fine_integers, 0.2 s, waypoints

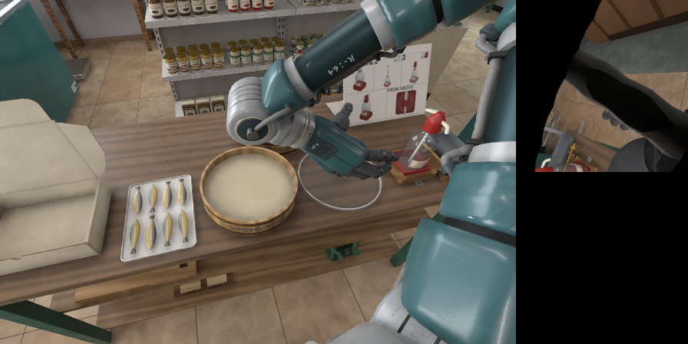R 323 -371 1209, 24 -93 -28, -92 -13 -37, 96, tips 15 -12 123, 21 106 124, 4 106 125, -13 107 122, -28 104 102. Base. Camera 114 -42 1498, 58 -30 -76, -47 -88 0
32303,-37079,120892,14122,-16301,14567,9600,1494,-1202,12307,2112,10565,12424,395,10633,12532,-1255,10668,12163,-2813,10436,10223,0,0,0

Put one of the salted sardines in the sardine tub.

32838,-36969,120814,14130,-16266,14528,9600,1492,-1200,12307,2112,10562,12425,393,10631,12533,-1256,10666,12164,-2814,10435,10224,3669,927,-42
